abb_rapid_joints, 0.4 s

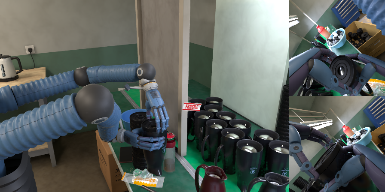R joints 122 20 -135 115 -146 116 46, 793 -168 997, 99 -11 1, -11 -99 0, 116, tips 14 -31 137, 22 101 144, 5 99 144, -11 101 138. L joints 102 14 -81 78 108 -67 -24, 776 -165 1046, -1 0 -100, -6 100 0, 103, tips 13 15 142, 23 -103 142, 6 -104 142, -11 -98 137. Torso joints 271. Camera 415 -1094 1574, 31 88 -37, 94 -34 -4
T_ROB_R: MoveAbsJ [121.5,20.4,-134.8,114.8,-146.2,115.5,46.1], vmax, fine, tool0;
T_ROB_R: g_MoveTo 115.8;
T_ROB_R: Set_thumb [13.6,-30.9,136.9];
T_ROB_R: Set_index [21.8,100.8,144.4];
T_ROB_R: Set_middle [5.3,99.0,143.9];
T_ROB_R: Set_ring [-11.3,100.9,138.4];
T_ROB_L: MoveAbsJ [102.3,14.4,-80.9,77.6,108.3,-67.4,-23.8], vmax, fine, tool0;
T_ROB_L: g_MoveTo 103.1;
T_ROB_L: Set_thumb [13.4,14.8,141.8];
T_ROB_L: Set_index [22.9,-102.6,141.9];
T_ROB_L: Set_middle [6.2,-104.0,141.9];
T_ROB_L: Set_ring [-11.4,-98.4,137.3];
Set_torso [271.3];

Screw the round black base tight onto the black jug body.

T_ROB_R: MoveAbsJ [121.5,20.6,-134.8,115.0,-146.3,115.1,46.1], vmax, fine, tool0;
T_ROB_R: g_MoveTo 100.8;
T_ROB_R: Set_thumb [15.2,-14.1,143.4];
T_ROB_R: Set_index [21.3,86.7,146.1];
T_ROB_R: Set_middle [6.0,90.1,143.3];
T_ROB_R: Set_ring [-10.7,94.1,138.7];
T_ROB_L: MoveAbsJ [98.8,5.5,-74.4,60.9,121.1,-93.6,-70.8], vmax, fine, tool0;
T_ROB_L: g_MoveTo 88.6;
T_ROB_L: Set_thumb [13.9,-20.2,143.8];
T_ROB_L: Set_index [21.5,-77.0,142.1];
T_ROB_L: Set_middle [6.2,-89.5,141.3];
T_ROB_L: Set_ring [-10.5,-91.1,137.4];
Set_torso [272.6];
